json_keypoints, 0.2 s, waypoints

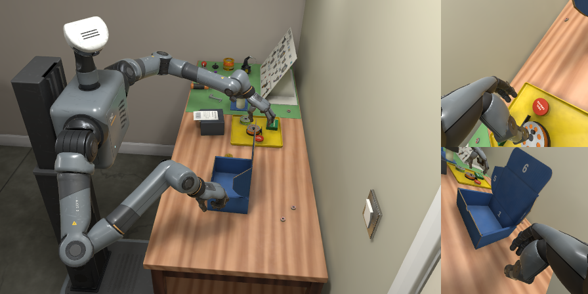R 466 -179 919, 0 8 -100, 89 45 4, 31, tips 17 23 124, 26 71 125, 6 70 125, -13 40 66. L 649 403 889, 10 10 -99, -94 34 -6, 67, tips 17 -5 123, 27 -89 125, 6 -88 124, -13 -40 67. Base. Camera 523 -1127 1893, -3 80 -61, 100 5 3
{"right": {"points": [465.9, -189.3, 1038.7, 442.9, -190.8, 918.2, 488.2, -167.7, 920.0], "thumb": [17.0, 23.1, 123.5], "index": [25.7, 70.7, 124.8], "middle": [5.6, 70.2, 124.6], "ring": [-13.1, 39.9, 66.3]}, "left": {"points": [637.1, 391.6, 1007.7, 607.7, 418.0, 886.3, 689.6, 388.3, 891.3], "thumb": [17.2, -4.6, 123.3], "index": [27.4, -88.6, 124.5], "middle": [5.6, -88.1, 124.2], "ring": [-13.1, -40.1, 66.8]}, "base": [0.0, 0.0, 0.000]}

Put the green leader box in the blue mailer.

{"right": {"points": [465.9, -189.4, 1038.5, 442.7, -191.0, 918.0, 488.4, -167.6, 919.8], "thumb": [17.1, 22.4, 123.9], "index": [25.7, 70.4, 125.0], "middle": [5.6, 70.4, 124.7], "ring": [-13.3, 40.1, 65.7]}, "left": {"points": [664.4, 430.1, 999.3, 632.9, 454.2, 878.0, 717.5, 433.1, 883.2], "thumb": [17.5, -4.4, 123.3], "index": [27.6, -88.9, 124.5], "middle": [5.6, -88.3, 124.2], "ring": [-13.1, -40.4, 66.7]}, "base": [0.1, 0.0, 0.000]}
